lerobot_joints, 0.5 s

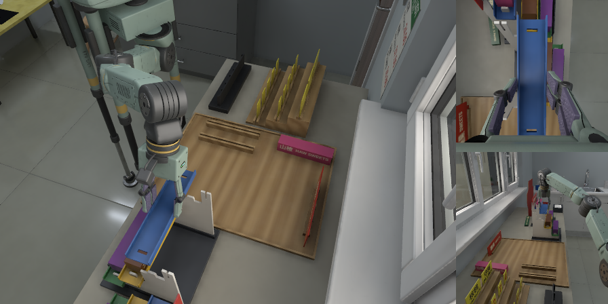R joints 56 116 -84 47 -89 102 53, 793 -375 260, 14 -27 -95, -89 -46 0, 53. Torso joints 617. Base. Camera 1171 -540 897, -47 44 -76, 69 73 0
{"j1.pos": 56.3, "j2.pos": 116.5, "j3.pos": -83.8, "j4.pos": 46.7, "j5.pos": -89.0, "j6.pos": 102.2, "j7.pos": 53.0, "grip.pos": 44, "t1.pos": 617.3, "forward.pos": 0.0, "left.pos": 0.0, "turn_left.pos": 0.0}

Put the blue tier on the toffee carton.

{"j1.pos": 53.1, "j2.pos": 113.6, "j3.pos": -86.0, "j4.pos": 43.4, "j5.pos": -90.9, "j6.pos": 99.5, "j7.pos": 53.1, "grip.pos": 40, "t1.pos": 617.4, "forward.pos": 0.0, "left.pos": -0.2, "turn_left.pos": 0.0}
